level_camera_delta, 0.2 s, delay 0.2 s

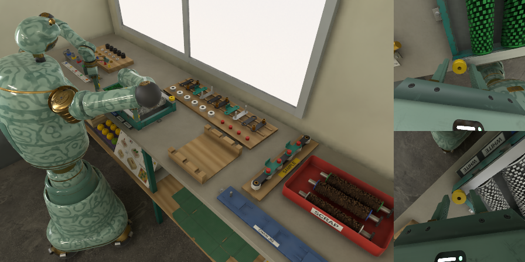R -310 809 1050, -1 100 0, -28 0 96, 48. L -582 810 1343, -1 100 -1, 29 -1 -96, 48. Base. Camera 888, -1 66 75, 100 2 0

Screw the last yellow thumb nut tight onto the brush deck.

R502469497500500500500 L498468503501500499500 B500500500
